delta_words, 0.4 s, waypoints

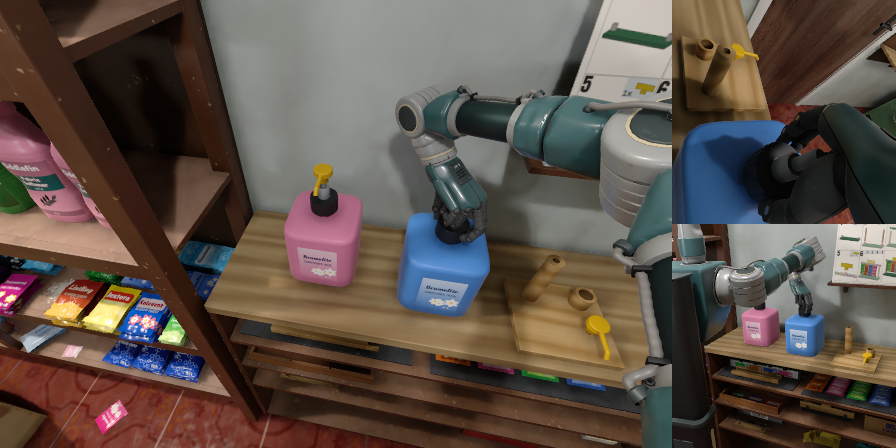R 224 443 440, 1 100 1, 64 0 -77, 51, tips 15 13 124, 24 79 125, 6 78 125, -10 42 56, -22 42 51. Base. Camera 650, 0 71 71, 100 0 0

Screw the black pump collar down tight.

R left 1 cw 6 tipleft 1 close 14t502515499i499492499m500492498r500500500l501499500 B500499500
